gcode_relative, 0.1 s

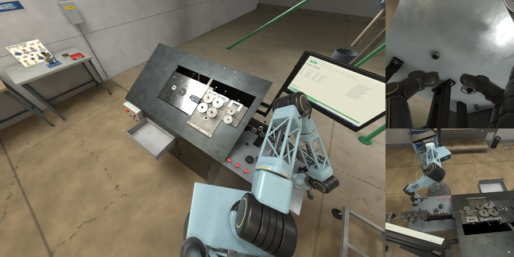R 396 -442 961, 31 0 -95, -21 98 -6, 36, tips 0 -30 158, 30 120 161, 0 29 160, -30 125 157. Base. Camera 14 216 1940, 60 10 -80, 16 -99 0

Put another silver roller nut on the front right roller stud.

G91 G1 X-0.3 Y-11.4 Z-10.1 A2.5 B-1.8 C2.2 S35.9
